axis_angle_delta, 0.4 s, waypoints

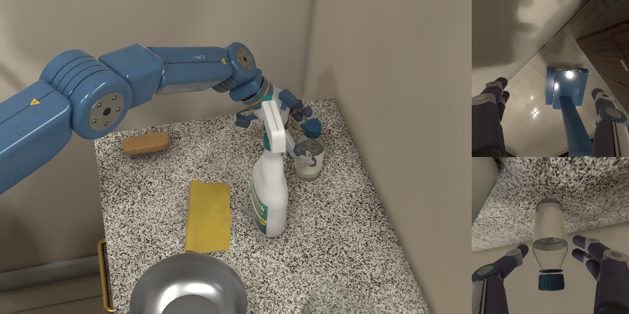R 763 -473 94, 30 -58 -76, 89 46 0, 69, tips 0 -44 146, 12 42 146, -12 42 146. L 434 225 189, 0 0 -100, 0 -100 0, 126, tips 0 75 145, 12 -74 147, -12 -74 147. Camera -24 -802 1045, 55 34 -76, 54 -84 0

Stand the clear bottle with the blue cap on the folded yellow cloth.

right position: 0.0 0.0 0.2; rotation: -0.23 -0.80 0.56 0.1; gripper: 7.0; thumb: 0.0 0.0 0.0; index: 0.0 0.0 0.0; middle: 0.0 0.1 0.0
left position: 0.0 0.0 0.0; rotation: 0.07 -1.00 0.02 0.1
